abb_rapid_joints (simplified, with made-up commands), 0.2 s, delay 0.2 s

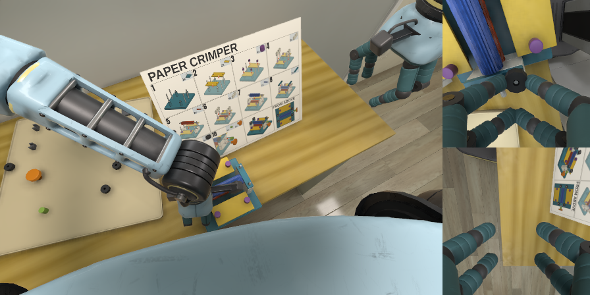R joints 101 91 -76 130 106 -109 28, 323 -343 305, 0 0 -100, 97 24 0, 40, tips 19 -28 131, 19 28 131, -19 28 131, -19 -28 132. L joints 107 5 -119 130 -91 63 -64, 229 20 97, 0 9 -100, -100 8 0, 15, tips 20 15 130, 19 -16 131, -19 -5 126, -19 4 126. Torso joints 761. Base. Head -13 63. Camera 114 -16 601, 44 -10 -89, -22 -98 0
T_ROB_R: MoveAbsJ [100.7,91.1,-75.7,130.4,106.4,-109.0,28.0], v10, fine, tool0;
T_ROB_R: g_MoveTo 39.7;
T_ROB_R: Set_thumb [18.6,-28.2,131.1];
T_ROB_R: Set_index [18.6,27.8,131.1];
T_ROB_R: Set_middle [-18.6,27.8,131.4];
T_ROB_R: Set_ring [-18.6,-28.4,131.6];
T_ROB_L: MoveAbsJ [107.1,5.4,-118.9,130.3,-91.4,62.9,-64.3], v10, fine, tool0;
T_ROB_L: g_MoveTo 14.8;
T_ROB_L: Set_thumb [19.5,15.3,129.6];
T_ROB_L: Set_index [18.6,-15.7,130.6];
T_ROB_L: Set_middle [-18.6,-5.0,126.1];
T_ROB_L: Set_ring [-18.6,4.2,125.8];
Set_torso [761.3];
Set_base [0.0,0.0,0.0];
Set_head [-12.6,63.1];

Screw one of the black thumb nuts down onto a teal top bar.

T_ROB_R: g_MoveTo 39.6;
T_ROB_R: Set_index [18.6,27.9,131.0];
T_ROB_R: Set_middle [-18.6,27.9,131.3];
T_ROB_R: Set_ring [-18.6,-28.5,131.6];
T_ROB_L: MoveAbsJ [107.6,5.3,-118.7,130.4,-91.7,63.0,-72.9], v10, fine, tool0;
T_ROB_L: g_MoveTo 0.3;
T_ROB_L: Set_thumb [18.6,-15.8,111.5];
T_ROB_L: Set_index [18.6,30.2,92.6];
T_ROB_L: Set_middle [-18.6,27.8,99.0];
T_ROB_L: Set_ring [-18.6,-28.5,98.0];
Set_base [0.1,-0.1,0.0];
